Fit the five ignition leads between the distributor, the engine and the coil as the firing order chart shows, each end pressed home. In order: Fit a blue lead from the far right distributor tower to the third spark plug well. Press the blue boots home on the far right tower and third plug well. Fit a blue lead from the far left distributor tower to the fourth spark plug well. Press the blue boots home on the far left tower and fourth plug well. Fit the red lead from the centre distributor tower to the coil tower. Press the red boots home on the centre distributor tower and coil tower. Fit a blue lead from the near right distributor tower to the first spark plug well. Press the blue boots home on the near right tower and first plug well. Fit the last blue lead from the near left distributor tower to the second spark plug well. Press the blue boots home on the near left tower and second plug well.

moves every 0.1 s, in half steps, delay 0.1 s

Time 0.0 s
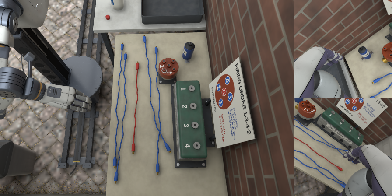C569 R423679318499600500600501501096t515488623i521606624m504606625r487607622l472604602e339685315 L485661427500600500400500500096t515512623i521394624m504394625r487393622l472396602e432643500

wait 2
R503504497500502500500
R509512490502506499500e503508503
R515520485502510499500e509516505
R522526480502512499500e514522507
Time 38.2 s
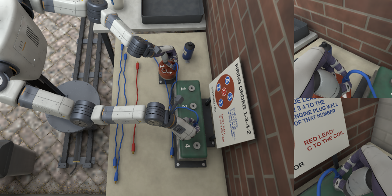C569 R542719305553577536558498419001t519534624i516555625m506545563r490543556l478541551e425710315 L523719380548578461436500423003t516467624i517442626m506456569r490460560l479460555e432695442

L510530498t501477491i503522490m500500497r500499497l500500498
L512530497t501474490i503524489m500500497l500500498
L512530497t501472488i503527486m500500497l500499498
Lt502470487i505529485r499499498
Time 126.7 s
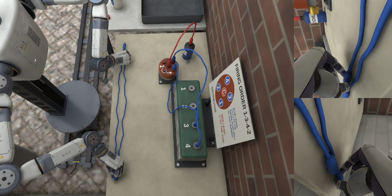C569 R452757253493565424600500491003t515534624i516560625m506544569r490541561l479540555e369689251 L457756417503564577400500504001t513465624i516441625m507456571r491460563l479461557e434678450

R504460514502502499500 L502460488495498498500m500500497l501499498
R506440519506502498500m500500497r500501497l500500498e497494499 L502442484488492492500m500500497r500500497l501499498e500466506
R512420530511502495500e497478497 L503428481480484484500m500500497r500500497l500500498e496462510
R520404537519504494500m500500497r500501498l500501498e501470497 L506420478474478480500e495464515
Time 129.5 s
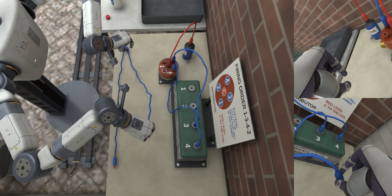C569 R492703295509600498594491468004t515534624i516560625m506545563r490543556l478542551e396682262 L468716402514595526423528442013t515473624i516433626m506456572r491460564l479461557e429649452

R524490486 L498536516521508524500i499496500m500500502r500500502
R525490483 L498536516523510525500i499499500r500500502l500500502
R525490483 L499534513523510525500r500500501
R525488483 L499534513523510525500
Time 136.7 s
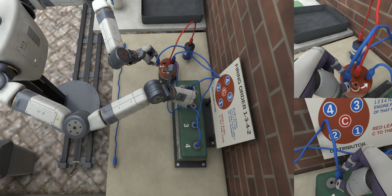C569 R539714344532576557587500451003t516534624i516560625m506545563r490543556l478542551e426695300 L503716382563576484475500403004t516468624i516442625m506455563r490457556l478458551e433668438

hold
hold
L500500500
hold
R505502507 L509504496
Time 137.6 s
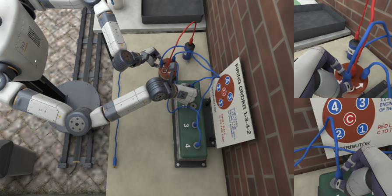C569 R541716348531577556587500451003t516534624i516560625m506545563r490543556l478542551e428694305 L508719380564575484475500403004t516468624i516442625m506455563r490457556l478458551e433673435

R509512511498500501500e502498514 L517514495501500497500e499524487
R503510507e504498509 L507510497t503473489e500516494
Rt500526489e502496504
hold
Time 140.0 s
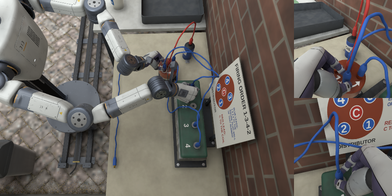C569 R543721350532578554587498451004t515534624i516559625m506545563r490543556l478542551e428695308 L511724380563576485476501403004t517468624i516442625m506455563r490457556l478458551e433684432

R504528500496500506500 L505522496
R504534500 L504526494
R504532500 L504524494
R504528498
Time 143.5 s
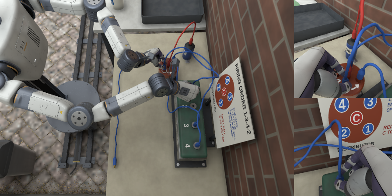C569 R543717350530579554587500451001t515534624i516558625m507543573r490541565l479539559e429692308 L511718380560579484475499403002t515467625i516443626m506457573r490460565l479461558e433681433

R500502500m500500497r500500497 L502502499t503471487i505527486m500500497r500500497
R503506501t504529487i502473486m500500497r500500497l501501498 L502504499t503475490i505524489m500500497r500500497l501499498
R503514501m500500497l501501498 L504510498t502483494i503517493m500500497l500500498
R503522501m500500497r500500497l501501498 L504514498t501485495i502516494m500500497r500500497l500500498
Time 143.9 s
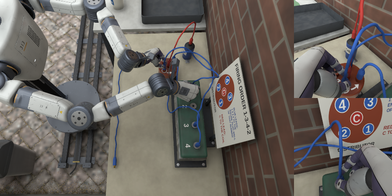C569 R543716350531579554587499451000t514535624i517556625m507543569r490540562l479540555e429692309 L511718380560579484475499403000t515465624i516444625m507456569r490460561l479460555e433681432

R504528498m500500497l500500498 L504520498t502481493i503519492m500500497l500500498
R506534498m500500497r500501497l500500498 L506524498t502478492i503522490m500500497r500499497l500499498
R506536498 L507526497t503475490i505525488m500500497l500499498e500502494
Rm500501497r500501498l500501498 Lt503473488i506527486
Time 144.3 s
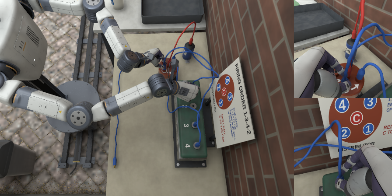C569 R542717350532578554587498451000t515535624i517556625m507544566r490541559l479540553e429693309 L511718380561578484475500403001t516466624i516444625m507456565r490460558l479460553e433681432

Lt503470486i506529484m500499498r499499499l500499499
Rr500501498 Li506529485l500499499
Lr500499499
Lr500499499l500499499
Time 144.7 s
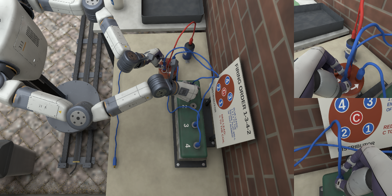C569 R542717350532578554587498451000t515535624i517556625m507545563r490542556l478541551e429694309 L511719380561578484475500403001t516465624i516444625m507455563r490459557l478459551e433681432

R509536501 L510526498
R512540502 L514530496
R512546502 L514536496
R510554498 L514542496
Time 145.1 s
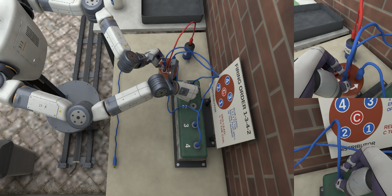C569 R543717350532578554587498451000t516535624i517556625m507545563r490542556l478541551e429694310 L511719379561578484475500403001t516465624i516444625m507455563r490458556l478458551e433681431

R511562495 L512548497
R511566495 L513552495
R510560498 L513546495
hold
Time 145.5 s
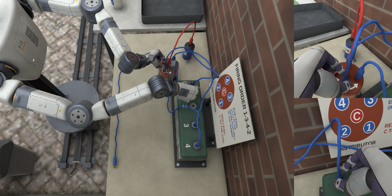C569 R543719350533577555587497451000t518535624i517557625m507545563r490542556l478541551e429694310 L512720380562577484476500403001t517465624i517444625m507455563r490458556l478458551e432682430

hold
R506548500 L509536496
R504536500t501527488i505473486r500501500 L506528498t501472488i505529486r500499499
R504526500 L504520498
R500516500t500520492i503479491 L500514500t501478492i504522490r500499500
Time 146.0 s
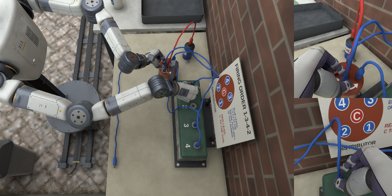C569 R543718350532578554587498451000t517535624i516557625m507545563r490543556l478541551e429694310 L512720380561578484475500403001t517465624i517444625m507455563r490457556l478458551e433682431

R500514500t501507498i502493498 L500512500t500492498i501508497r500500501
R500512500t501499500i500501500r500499500 Lt500501500i500499500
R498516501t500497500i499503500 L497520499t500502499i500496500r500501500
R498522501t500495500i499504500 L496526500t500504500i500495500
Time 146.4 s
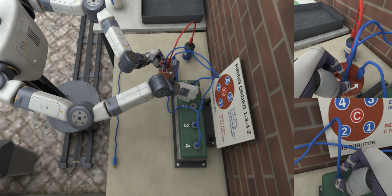C569 R543719350531578554587499451003t518534624i517559626m507545563r490542556l478541551e429694309 L511720380560578484475499403003t518467624i516442626m507455563r490457556l478458551e433682432

Rt498494500i498505499m500499505r500499502l500499501 L498520501t498505500i499493499m500499503r500502504l500502503
Rt498494500i498504499m500500506r500499506l501498505 Lt497505500i499494499m500501504r500501504l500501503
Rt498498500m500499505r500499506l500499504 Lt498502500i499496500m500501508l501502506
Rt499505500i500497500m499500507r500499508l501499507 Lt499494500i500503500m499501509r500501507l501502507
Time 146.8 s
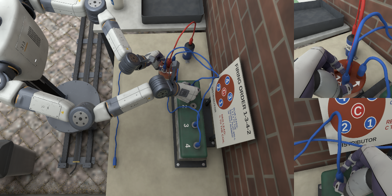C569 R543721350530579554587500451012t516528624i515565625m507544568r490541560l479540554e429695309 L511723380560579484475499403013t516473624i515434625m507456566r490459560l478459553e433683432

Rt499504501i500497501 Lt500495500i500503500r500501506
R502504499t499504500 Lt500495500i500504500
Rt499504500i500495500m500500502l500500501 L500502500t500501500i500504500m500500501
Rt500505500i501494500
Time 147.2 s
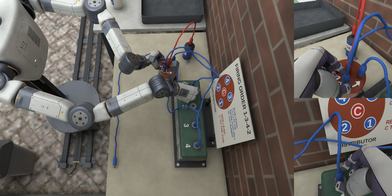C569 R543721350530579554587500451007t515532624i515563626m506544574r490540566l479539560e429695309 L511723380560579484475499403007t515469624i516437625m506456574r490460566l479461560e433683432

Rt500499500i500497500 Li500504500
Rt501509497i502488496m500500499r500500498l500500499 Li500505500
Rt502520492i503479491m500500497r500500497l500500497 Lt500495499i500504499
Rt503528488i505472487l501500497 Lt501485496i502513495m500500497r500500498l500499498
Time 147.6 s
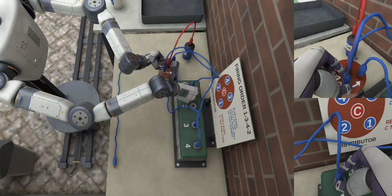C569 R543721350530579554587500451004t515533624i516561626m506543574r490540566l479539559e429695309 L511723380560579484475499403007t515471624i516441626m506456574r490460566l479461560e433683432

Rm500500497r500500497 Lt502475491i504522489r500500497l501500497
Rm500500497r500500497l501501497 Lt503473489i505525488m500500497l501500497
R498498501m500500497 L499498498t503473489i503526487m500500497r500500497l501499497
R498494501m500500497r500500497l500500498 L500494500m500500497r500500497l501500497
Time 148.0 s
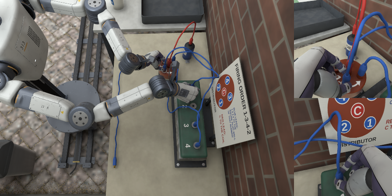C569 R543721350530579554587500451003t515534624i516560626m506544570r491540562l479540555e429695309 L511724380560579484475499403003t515468624i519442625m506456571r490460563l479461557e433683432

R498492501m500500497r499500497l500500498 Li503525488m500500497l500500498
R498490501 L496494500t505474490m500500497r500500497l500500498
Rt504526489m500500497r500501497l500501498
Lm500500497r500499497l500499498
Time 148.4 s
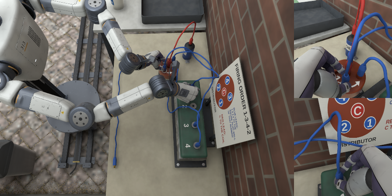C569 R543721350530579553587500451003t515534624i516560626m506544567r490540559l479540553e429695309 L511723380559579484475499403004t514468624i517442625m506456567r490460559l479461554e433683432

Rm500500497
Rm500501498r499501499l500501499 Lm500500497l500499498
Lr499499499
Rt502514496i502486495r500501500 Lt503486496i502513495m500500499r500499500
R496492500t501500500i500499500m500499501r501499500l500499501 L494494500t501500500i500501500m500500501r500500501l500500501
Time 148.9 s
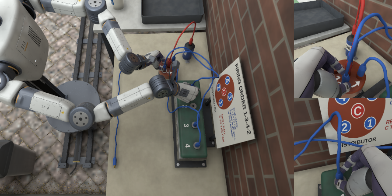C569 R543721350530579553587500451004t515534624i516560626m506545563r490541557l478542551e429695309 L511723380559579484475499403004t514468624i517442625m506456564r490459557l479459551e433683432

R496490500t500498500i500502500 Lt500502500i500498500
R495488498t501496500i500504500 L494490502t500504500i500497500r500501500
R492490490t501494499i500506499m500500502r500499502l500500502e498492486 L487488505t500506500i499494500m500500502r500501502l500500502
R487492479t500494500i499506499m500500502r500500504 L477488507t501504500i499494500m500501505r500501504l500500503
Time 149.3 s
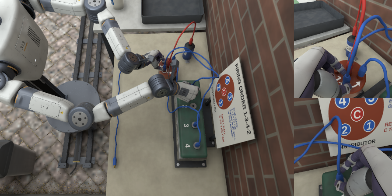C569 R542718350530579554587500451010t515530624i516565626m506544565r491540557l478540553e428694308 L510721380560579484475499403010t514472624i516437625m506456565r491460558l478459553e433682433

R483486464i499503500m500500506r500499504l501499505 L462482512m500500504l500500503e506488530
R474474448m500500506r499501505l500500503 L448470520r500501503l500500503e505482548
R462458436498498501500m500500506r499500504l500500503 L438454532507506506500m500500502r500500502e505470559
R450446426493496503500m500500504r499501503l500500502 L432440545518514512500m500500502r500500502l500500502
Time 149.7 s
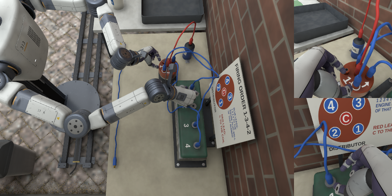C569 R537713340530579553587500451015t515526624i515568626m506543571r490540563l478540557e425693297 L500716384559579484474500403014t515474624i516432625m506456569r491461562l478459557e434679442

R437442420483494505500r500500502 L432436556530522520500m500500502r499499503l501502503
R425448419473492507500m500500502r500500502 L439446562534528525500m500500502e493434568
R412458418464490508500l500500501 L445460566538530528500i499500500m500500502r500500502l500501501e487416564
R404468421459488511500 L451472564538530528500m500500502r500500501e481406558
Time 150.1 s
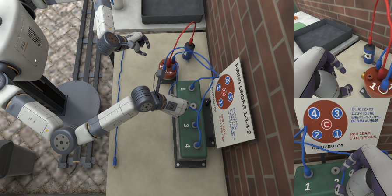C569 R522703323525588540590495456015t515526624i515568626m506543574r490540566l478540558e416689281 L487705396544589494456516412014t515474624i515432625m506457572r490460565l479461559e433666456

R401480424454486510500 L451482559538530528500t500501500i499499500m500500502e476410547
R402488426453484511500l501499501 L454490556538530528500i500499500l501500500e472414538
R404498430452484514500t501499500i500501500 L456498555538530528500e469420530
R405502433450486514500 L457506553537530526500e467424525
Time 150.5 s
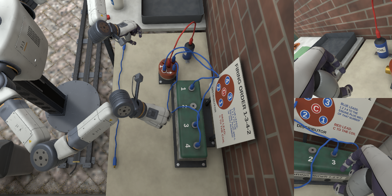C569 R501700307515598512594489468015t515526624i515568626m506543574r490540566l479539560e404684268 L477703409527596511434527429016t515475624i515431626m506457574r490460566l479461559e427648465

R409508438449486513500t500499500 L458512550537530526500e471440519
R412516439451486512500 L459520547537528526500e480464519
R412526439452486514500 L460528545537528526500e486484519
R410534440450486514500 L461538542537530526500
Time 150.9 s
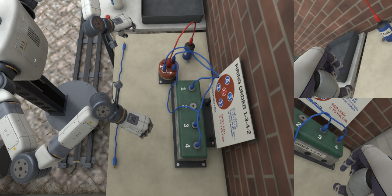C569 R483703293508597479598488481017t515525624i515569626m506543574r490540566l479539560e392681259 L467707420515594531417529452016t515475624i515431626m506457574r490460566l479461559e423640469

R411546442449484513500 L465546541537530526500
R411558442451484512500 L466554538537530526500
R416574444453486511500 L468564533537530526500
R423586450455488512500 L472572527537530526500e514516481
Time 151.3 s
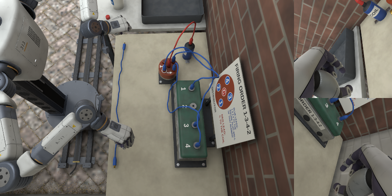C569 R464713280504585447600492495017t515525624i515569626m506543574r490540566l479539560e376681252 L460717428508585552405522478016t515475624i515431626m506457574r490460566l479461559e423642470

R432604457457488511500 L477584523537530526500
R446614464463490509500 L482594518537530526500
R460618476471492508500 L485600515533526523500
R474606485481494506500 L489598511527522519500
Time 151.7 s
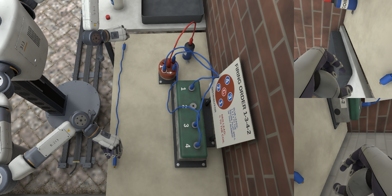C569 R452735272504568427600499504017t515525624i515569626m506543574r490540566l479539560e368684250 L456735433506570571400507503016t515475624i515431626m506457574r490460566l479461559e428649464

R488586492490496502500 L492586508516514513500e522566484
R494568496 L495570504507508506500e516564496
R497546499 L497548503e509548501
R498532501 L498532501500500500500
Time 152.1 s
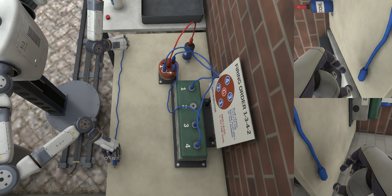C569 R450749270505564424600500506017t515525624i515569626m506543574r490540566l479539560e369688250 L455750435508564576401500510016t515475624i515431626m506457574r490460566l479461559e431661461

R500518500 L500518500
hold
hold
hold
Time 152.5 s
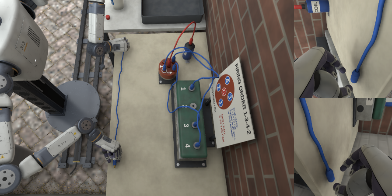C569 R450752270505564424600500506017t515525624i515569626m506543574r490540566l479539560e370689251 L455752435507564576400500510016t515475624i515431626m506457574r490460566l479461559e432663461

hold
R499504498500502500500 L500504500
R499512498e510498502 L502510499500498500500
R497520499498502501500 L503518501
R499522498498502501500 L501520502500498500500
R498526501 L498522501500498500500
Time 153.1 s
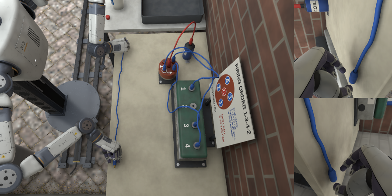C569 R450754270504564423600500505017t515525624i515569626m506543574r490540566l479539560e371689251 L455754435507564576400500509016t515475624i515431626m506457574r490460566l479461559e432666460

R500522500 L500520500e502528499
R500516500 L500514500e500526506
R500510500 L500510500e499524513
L500504500
